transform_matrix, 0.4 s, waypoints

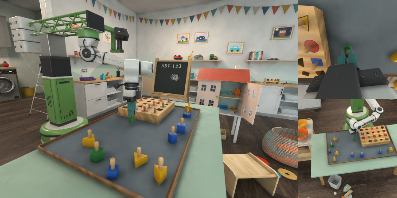R 803 -189 816, 0 0 -100, 22 -98 0, 12. Base. Camera 1152 -730 1050, -41 88 -24, 90 43 3
matrix: 0.976 0.220 0.003 0.803 0.220 -0.976 -0.002 -0.189 0.002 0.002 -1.000 0.816; gripper: 0.012
base: 0.000 0.000 0.000

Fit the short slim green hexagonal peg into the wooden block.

matrix: 0.983 0.186 -0.003 0.799 0.186 -0.983 0.003 -0.165 -0.003 -0.003 -1.000 0.885; gripper: 0.000
